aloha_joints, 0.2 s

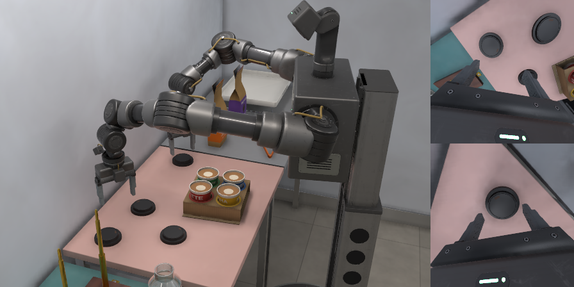R joints 96 33 -123 88 -60 6 15, 558 -310 59, 0 0 -100, -76 -65 0, 84. L joints 103 9 -128 59 -65 29 -88, 660 200 157, 0 0 -100, -76 -65 0, 94. Torso joints 735. Base. Camera 162 1472 1058, 13 -87 -47, -99 -15 1
[1.796, 0.159, -2.232, 1.027, -1.129, 0.504, -1.531, 0.85, 1.668, 0.579, -2.144, 1.532, -1.055, 0.099, 0.255, 0.76, 0.735, 0.000, 0.000, 0.000]

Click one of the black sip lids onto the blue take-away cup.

[1.796, 0.159, -2.232, 1.027, -1.129, 0.504, -1.531, 0.85, 1.656, 0.576, -2.145, 1.525, -1.047, 0.092, 0.248, 0.76, 0.734, 0.000, 0.000, 0.000]
